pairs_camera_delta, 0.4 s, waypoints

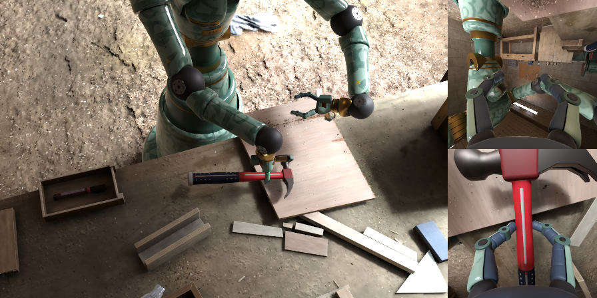R 110 68 1378, 2 51 86, 10 85 -51, 16, tips 0 -11 95, 0 15 96. L 197 -121 1406, -92 -6 38, -27 81 -52, 44, tips 0 28 96, 0 -27 97. Camera 1272, 5 -52 -85

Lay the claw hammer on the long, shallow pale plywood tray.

R: position x=-42 y=-21 z=-38 rotation rx=-0.1 ry=-0.2 rz=+0.0 grip=-14 thumb thumb_x=+0 thumb_y=+27 thumb_z=-20 index index_x=+0 index_y=-38 index_z=-31 | L: position x=-1 y=+0 z=+0 rotation rx=+0.0 ry=+0.1 rz=+0.0 grip=+1 thumb thumb_x=+0 thumb_y=+0 thumb_z=+0 index index_x=+0 index_y=-1 index_z=+0
